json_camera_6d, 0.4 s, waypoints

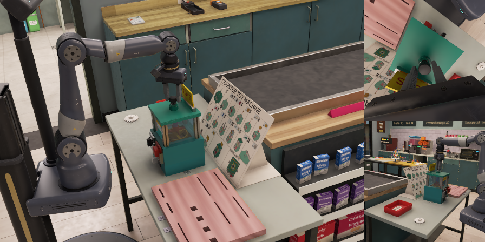R -33 -89 1637, 7 86 50, -93 -13 35, 37. Base. Camera 1805, -7 -87 -50
{"arm": {"position": [-0.033, -0.089, 1.637], "rotation": [-0.367, 0.490, -0.791, -0.928, -0.129, 0.350], "gripper": 0.037}, "base": [0.000, 0.000, 0.000]}

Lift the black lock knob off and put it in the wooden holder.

{"arm": {"position": [-0.033, -0.089, 1.637], "rotation": [-0.550, 0.453, -0.702, -0.832, -0.223, 0.508], "gripper": 0.017}, "base": [0.000, 0.000, 0.001]}
